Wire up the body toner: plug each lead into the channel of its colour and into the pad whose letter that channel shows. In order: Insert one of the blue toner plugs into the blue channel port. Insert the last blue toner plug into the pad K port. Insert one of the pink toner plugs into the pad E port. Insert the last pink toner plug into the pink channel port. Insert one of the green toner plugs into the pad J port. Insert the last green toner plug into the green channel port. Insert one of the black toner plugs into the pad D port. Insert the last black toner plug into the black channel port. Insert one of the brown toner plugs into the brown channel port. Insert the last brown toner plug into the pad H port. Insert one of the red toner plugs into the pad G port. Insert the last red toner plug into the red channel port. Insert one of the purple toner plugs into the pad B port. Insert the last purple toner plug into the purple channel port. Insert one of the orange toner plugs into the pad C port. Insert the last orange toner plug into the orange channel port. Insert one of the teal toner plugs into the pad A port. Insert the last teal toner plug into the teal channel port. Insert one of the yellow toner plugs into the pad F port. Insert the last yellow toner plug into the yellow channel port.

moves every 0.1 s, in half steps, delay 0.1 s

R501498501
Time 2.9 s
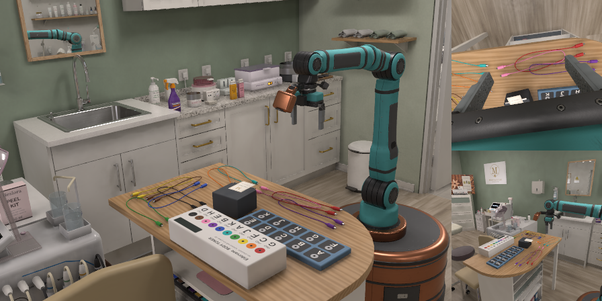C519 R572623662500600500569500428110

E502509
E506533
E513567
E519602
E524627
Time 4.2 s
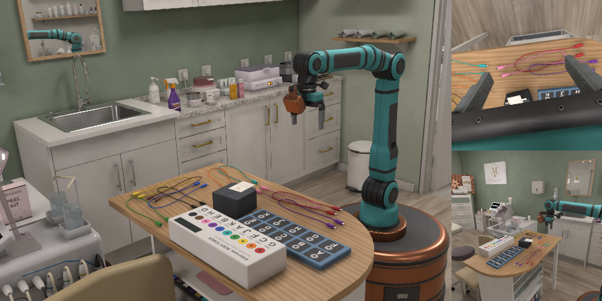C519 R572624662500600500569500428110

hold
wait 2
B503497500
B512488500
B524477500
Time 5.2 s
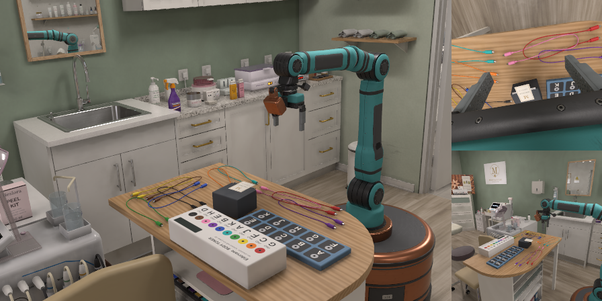C519 R548624662500600500569500428110

B530471500
B519482500
hold
hold
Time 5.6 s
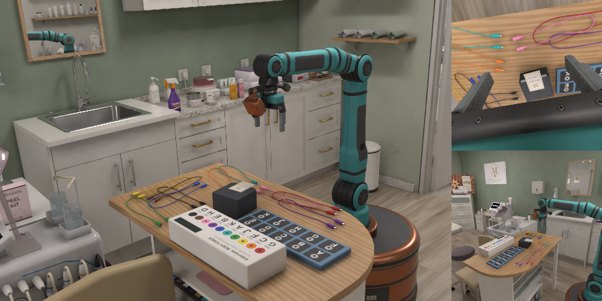C519 R536624663500600500569500428110

hold
hold
hold
hold
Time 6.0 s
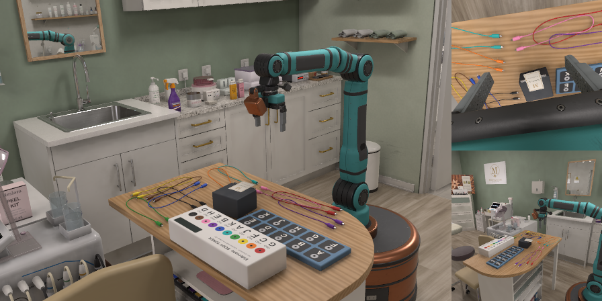C519 R537624663500600500569500428110

hold
R478514509503500497460
R450534518506498494460
R416558527508498491460
R395572535510498490460
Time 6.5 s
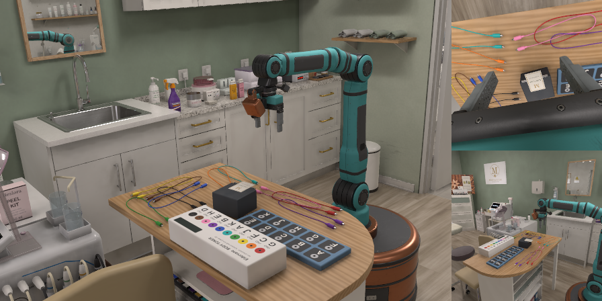C519 R534625663501600501569500428085

R383580540511498488461
R380584543511498489500
R378584543514496488500
R377584542514496489500
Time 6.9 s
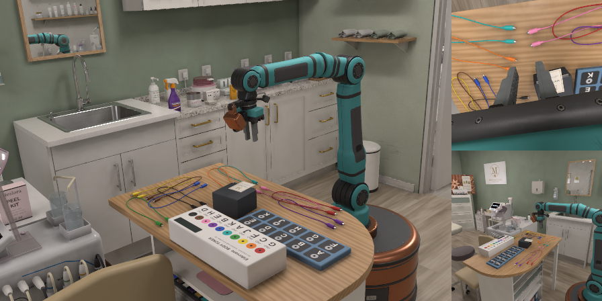C519 R517637669507600506570499429028

R377584542514496489500
R378584543511498489500
R377584543511498489500
R379582543513498490500
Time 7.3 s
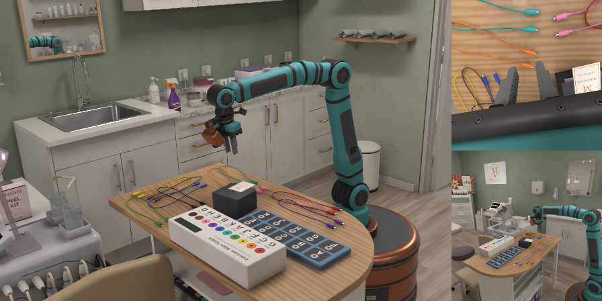C519 R498651675514598514571500430028

R382580540513496490500
R391576537513496490500
R410562531511498492500
R432548524507498493500
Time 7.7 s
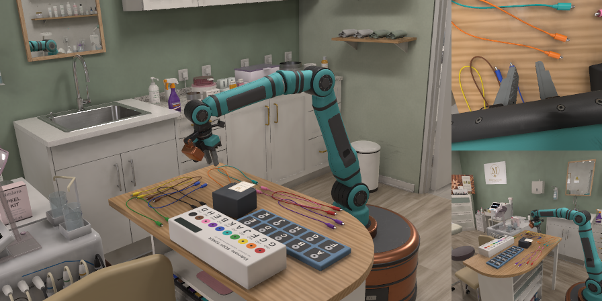C519 R477665682520596521572500431028

R459528515
R480512508
hold
R501498501501500501500
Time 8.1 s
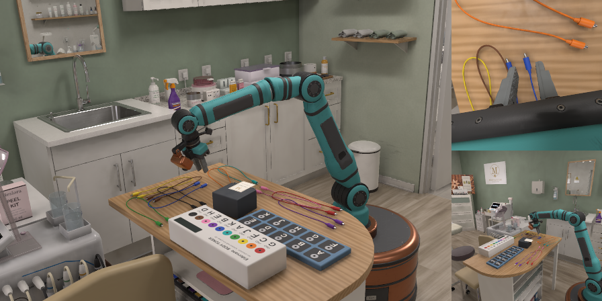C519 R470670685523595523573499431028

hold
hold
hold
hold
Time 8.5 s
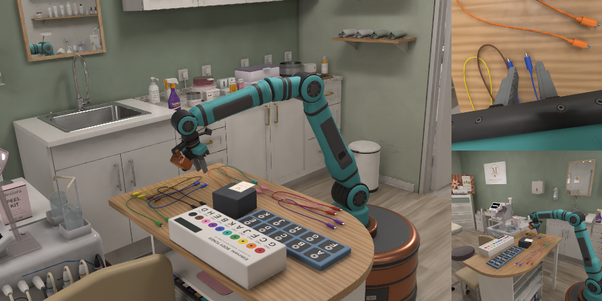C519 R470670685522595524573500431028

hold
R504494499
hold
hold
R503494500
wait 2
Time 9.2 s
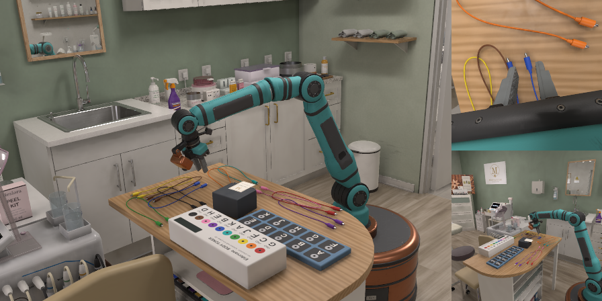C519 R470670685522595524573500431028

hold
R503514500512498489500
R501532501523496478500
R500558500533494468500
R499574499537492466500
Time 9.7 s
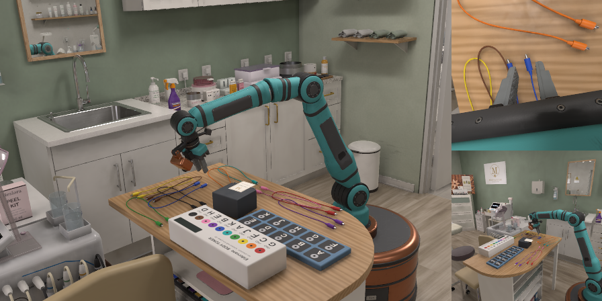C519 R470671685526593528573500432028

R501574499528494474500
R501564499518496484500
R503544500
R501526502
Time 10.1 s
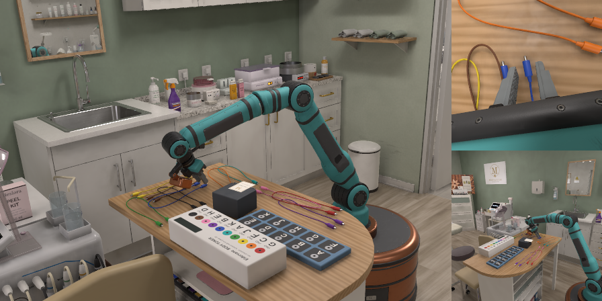C519 R469684685538581544576500434028

hold
hold
hold
R503498500500500500472
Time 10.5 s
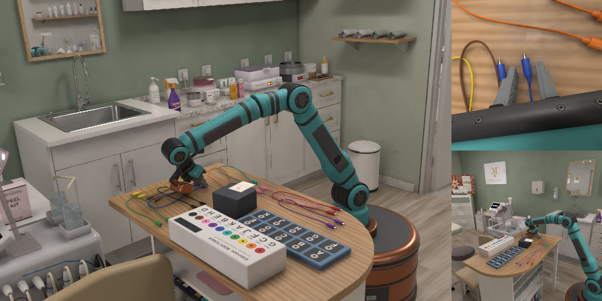C519 R469687685539581544576499435028

hold
hold
hold
R503488500
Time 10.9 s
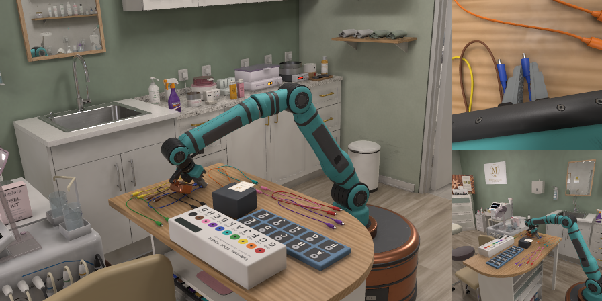C519 R469687685539581544576499435012

R503474500
R503450500
R503426500
R503424500
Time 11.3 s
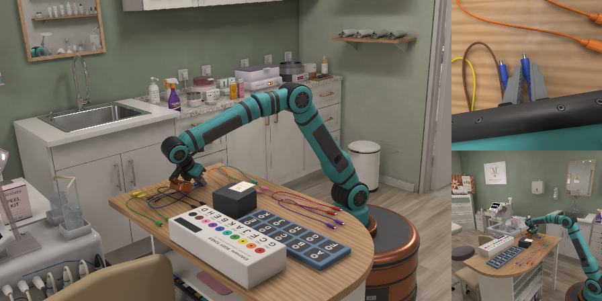C519 R469683685539581544576499435012

R503444500
hold
hold
hold
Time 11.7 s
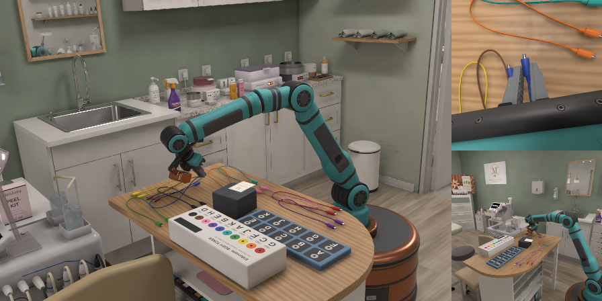C519 R469675685539581544576499435012

hold
R503468500
R503436497500500503500
R503396497497500505500
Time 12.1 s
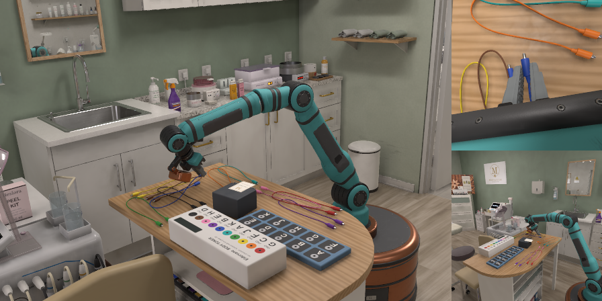C519 R469672685539581544576499435012

R502372496491500511500
R502358493483498514500
R501352492477498520500
R501350489471498525500
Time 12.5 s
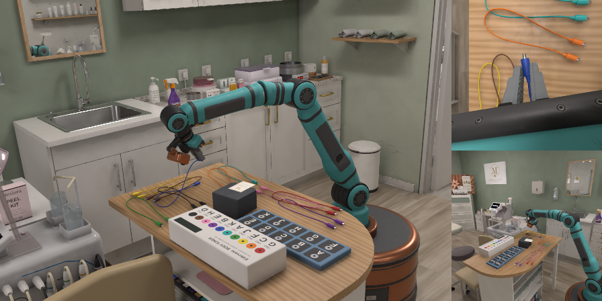C519 R469654684534585540576500435012

R500350487468498527500
R500348484465498530500
R499350483463498531500
R497350481462498532500
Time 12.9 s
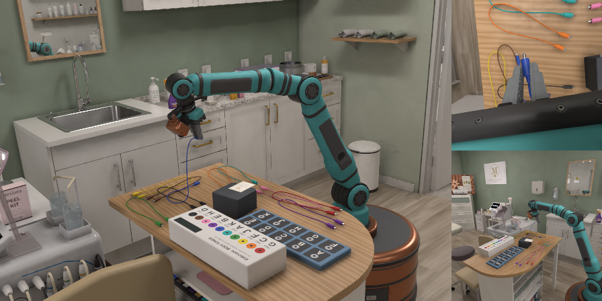C519 R468631682521595525577500436012

R497350481462498532500
R499348483462496532500
R499346483463496531500
R499350483463496530500
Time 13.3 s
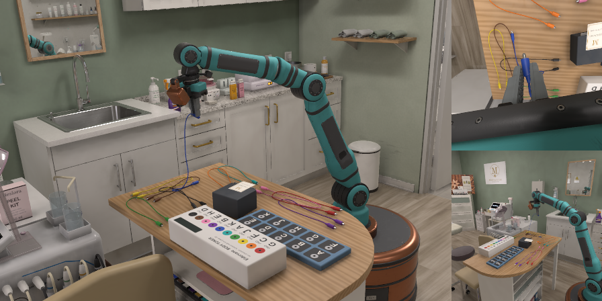C519 R468608679504600505578500437012

R499356483464498529500
R500370484467498526500
R500386487472498522500
R500404490476498519500
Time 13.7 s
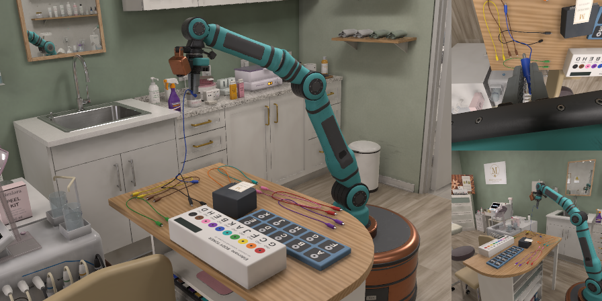C519 R467586676489598486579500438012

R501420492480500516500
R501430492483500514500
R502434493483500514500
R502436493484498512500
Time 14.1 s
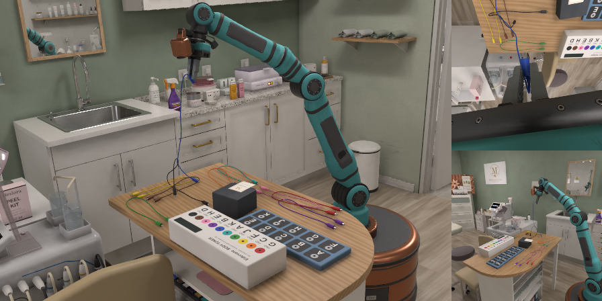C519 R467574675481595475579500438012

R502438493484498512500
R502438493484498512500
R502436493484500512500
R501424492481500515500
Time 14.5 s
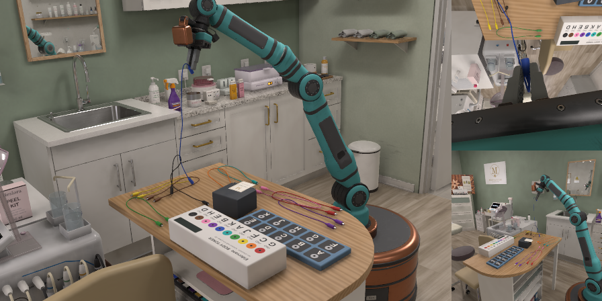C519 R466565674475591467579500439012

R503416490479498516500
R503414490479498516500
R504424492481498515500
R502448493
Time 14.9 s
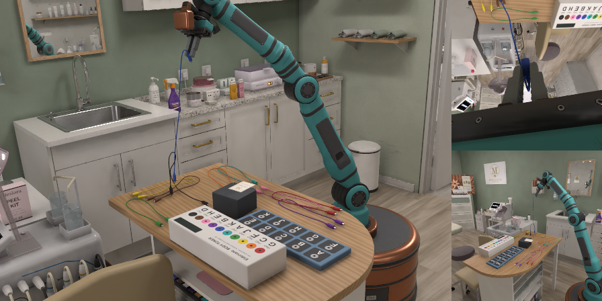C519 R466552673468585458580500440012

hold
hold
hold
hold
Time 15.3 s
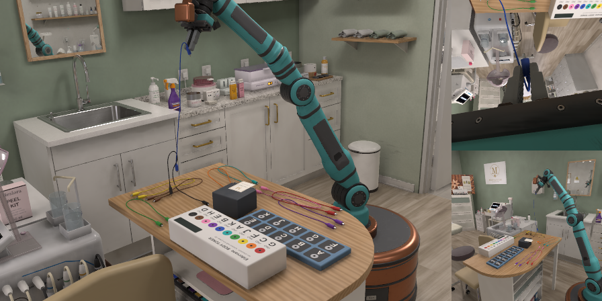C519 R466548672466582455580500440012

R506496501
hold
hold
hold
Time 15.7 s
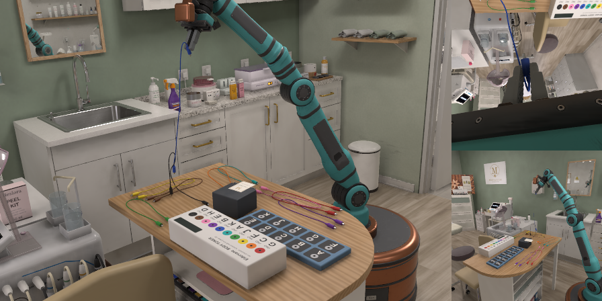C519 R466548672466582455580500440012

hold
hold
hold
hold
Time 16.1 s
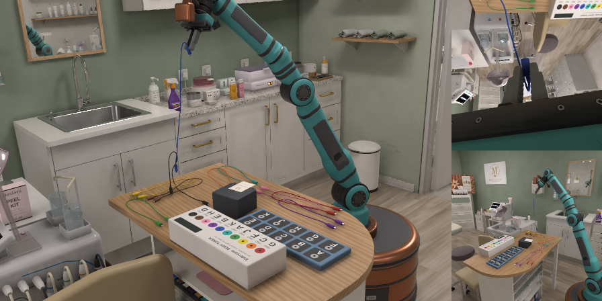C519 R466548672466582455580500440012

hold
hold
hold
hold
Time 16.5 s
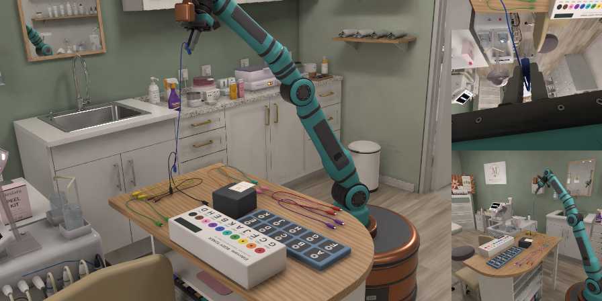C519 R466548672466582455580500440012

E507498
E530492
E562482
E590473
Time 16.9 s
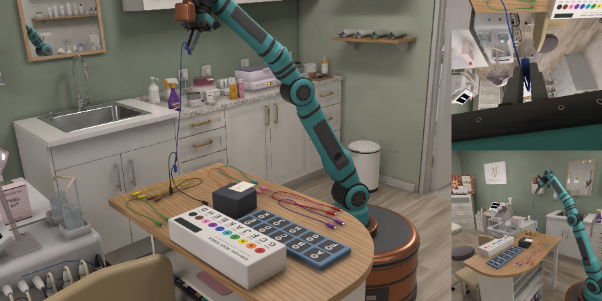C519 R466548672466582455580500440012

E601470
E589473
E559482
hold
